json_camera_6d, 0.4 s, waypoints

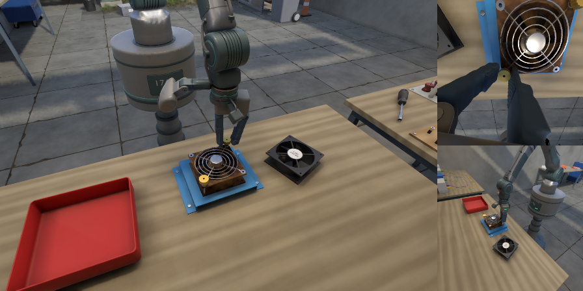R 12 -14 631, -1 73 68, -100 3 -5, 22. Camera 503, 1 -73 -68
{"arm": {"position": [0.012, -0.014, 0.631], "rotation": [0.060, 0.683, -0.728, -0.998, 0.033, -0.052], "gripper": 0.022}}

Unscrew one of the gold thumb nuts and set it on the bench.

{"arm": {"position": [0.009, -0.018, 0.637], "rotation": [-0.368, 0.634, -0.680, -0.930, -0.261, 0.261], "gripper": 0.038}}
